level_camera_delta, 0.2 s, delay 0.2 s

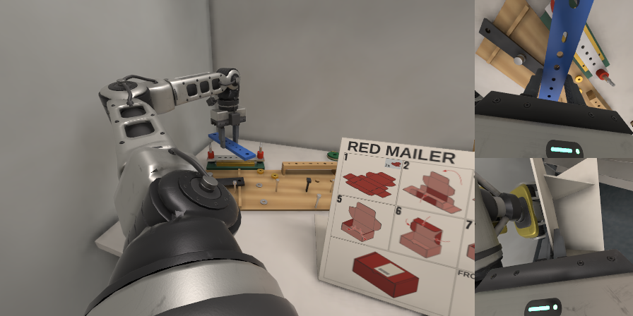R 225 231 -140, -54 82 20, 83 49 25, 3. L -29 257 580, 0 100 -1, 82 0 58, 42. Base. Head 74 29. Camera 405, 0 48 88, 100 0 0

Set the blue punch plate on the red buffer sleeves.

R500499500500500501497 L507499526501466500490 B500500500
